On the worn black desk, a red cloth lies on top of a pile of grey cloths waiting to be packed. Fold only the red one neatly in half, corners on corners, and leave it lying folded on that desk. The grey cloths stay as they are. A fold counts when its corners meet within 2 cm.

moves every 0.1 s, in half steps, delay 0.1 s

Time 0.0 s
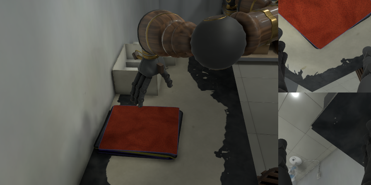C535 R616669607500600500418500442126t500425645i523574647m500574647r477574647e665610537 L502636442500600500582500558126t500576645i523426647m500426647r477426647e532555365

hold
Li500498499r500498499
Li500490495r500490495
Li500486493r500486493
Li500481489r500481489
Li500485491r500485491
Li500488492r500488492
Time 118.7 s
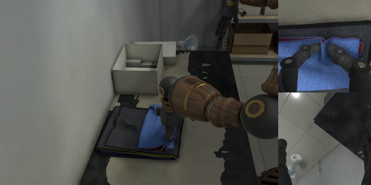C535 R616656607500600500418500442126t500425645i523574647m500574647r477574647e665596537 L516683432501600502465502406007t500512646i523397629m500487648r477399631e561600363

Lt500480490i500504504m500531484r500502502
Lt500474486i500507506m500538477r500505504
Li500507506r500507505
Lt500476486i500507505r500507505
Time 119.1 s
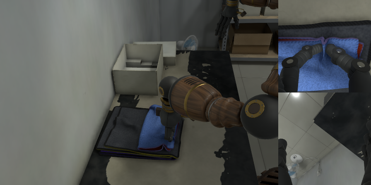C535 R616656607500600500418500442126t500425645i523574647m500574647r477574647e665596537 L516683432501600502465502406002t500510645i523403634m500490647r477405635e561600363

Li500507505r500507505
Li500506504r500507504
Li500507504m500535478r500507504
Lr500506503
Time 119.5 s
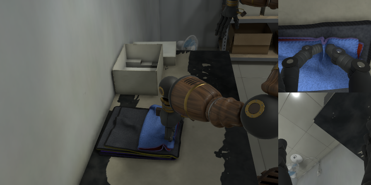C535 R616656607500600500418500442126t500425645i523574647m500574647r477574647e665596537 L516683432501600502465502406002t500510645i523411640m500490647r477414641e561600363

L502492498i500505503r500506503
L506486497i500506503r500506503
L511484493502498500500r500505503
L515486487502496500500r500504502
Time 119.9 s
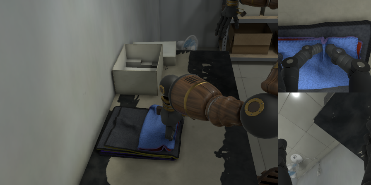C535 R616656607500600500418500442126t500425645i523574647m500574647r477574647e665596537 L518681432500600503466503406002t500510645i523419644m500490646r477420644e560597360

L519490486500496500500i500503501
L523496486500496500500i500503501r500501500
L521500486500496498500
L521500486500494498500
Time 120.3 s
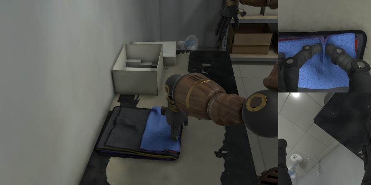C535 R616656607500600500418500442126t500425645i523574647m500574647r477574647e665596537 L522680429500600503468503405002t500510645i523422645m500490646r477422645e559593356

L521500486500494500500
L521500488500496500500
L513500493
hold
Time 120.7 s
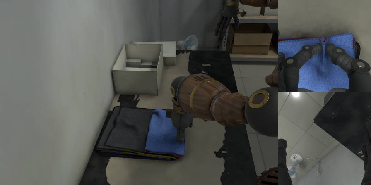C535 R616656607500600500418500442126t500425645i523574647m500574647r477574647e665596537 L526680426501600503472503404002t500510645i523422645m500490646r477422645e559588353

hold
hold
hold
L513502489500496500500
L526504480500492500500
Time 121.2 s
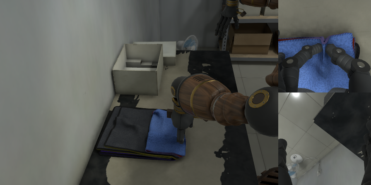C535 R616656607500600500418500442126t500425645i523574647m500574647r477574647e665596537 L526680426501600503472503404002t500510645i523422645m500490646r477422645e559587352

L534506475500490500500
L541508471500490500500
L543508471500488500500
L544508474500488500500
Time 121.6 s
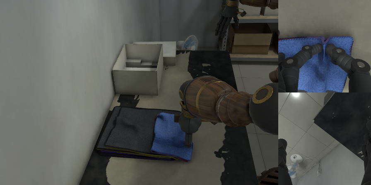C535 R616656607500600500418500442126t500425645i523574647m500574647r477574647e665596537 L534682420500600503479503402002t500510645i523422645m500490646r477422645e559581347

L546508476500490500500
L546508478500490500500
L542508481500490498500
L535508485500490498500
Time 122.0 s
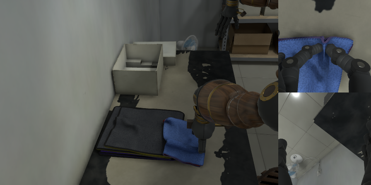C535 R616656607500600500418500442126t500425645i523574647m500574647r477574647e665596537 L543683416500600503486503401002t500510645i523422645m500490646r477422645e561578344

L521504490
hold
hold
hold
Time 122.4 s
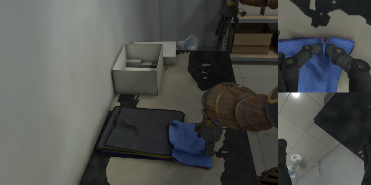C535 R616656607500600500418500442126t500425645i523574647m500574647r477574647e665596537 L548684414500600503491503400001t500510645i523422645m500490646r477422645e563578343

hold
hold
L516500495500496500500
L533502489500492500500
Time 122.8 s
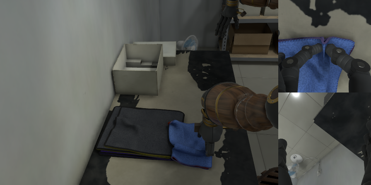C535 R616656607500600500418500442126t500425645i523574647m500574647r477574647e665596537 L549685413501600503492503400001t500510645i523422645m500490646r477422645e564578342

L543504486500490502500
L546504484500490502500
L549504484500488500500
L549506486500488498500
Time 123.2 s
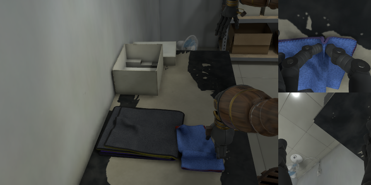C535 R616656607500600500418500442126t500425645i523574647m500574647r477574647e665596537 L559686410500600503500503400001t500510645i523422645m500490646r477422645e571579338

L545506488500490500500
L539504487498490500500
L533502491500492500500
L525502494500494500500t500477487
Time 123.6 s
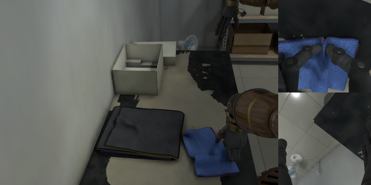C535 R616656607500600500418500442126t500425645i523574647m500574647r477574647e665596537 L568687408499600503507503400001t500510645i523422645m500490646r477422645e581582335

L514502495t500487492i500494497m500523487r500494497
Lt500507498i500486492m500499497r500486492
L500500500t500521500i500479487m500481500r500482489
Lt500523501i500485491m500476501r500484490
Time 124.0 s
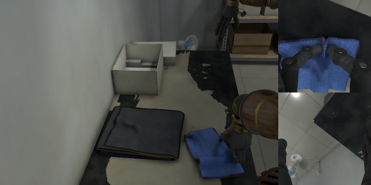C535 R616656607500600500418500442126t500425645i523574647m500574647r477574647e665596537 L570687407500600502508502400011t500516644i523409638m500487645r477410638e583582335

Lt500519501i500490493r500487491
Lt500509500i500494495m500491500
Lt500503500m500498500
Lr500498498
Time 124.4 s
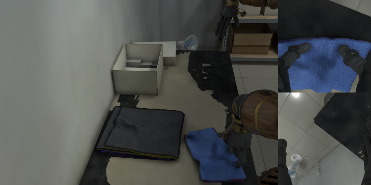C535 R616656607500600500418500442126t500425645i523574647m500574647r477574647e665596537 L570687407500600502508502400046t500533645i523399631m500469646r477399631e583582335

hold
hold
R500494500 L500494500
R500480500e500484500 L500482500e498482500
R500466500e500466500 L500468500e502468500
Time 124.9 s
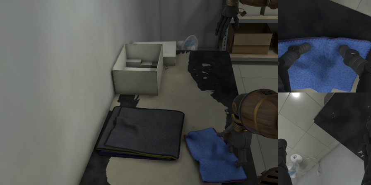C535 R616654607500600500418500442126t500425645i523574647m500574647r477574647e665595537 L570685407500600502508502400046t500533645i523398630m500469646r477399631e582580335

R500460500e500458500 L500460500e504460500
R502466498e500464500 L500466500e504466500
R500480498e500478500 L500480500e504480500
hold
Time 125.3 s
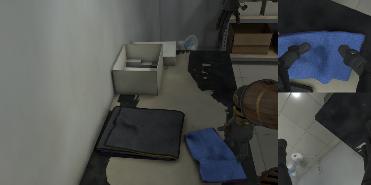C535 R616647607500600500418500442126t500425645i523574647m500574647r477574647e665589537 L570678407500600503508503400046t500533645i523398630m500469646r477399631e582574335

R500500500
hold
hold
L498498498
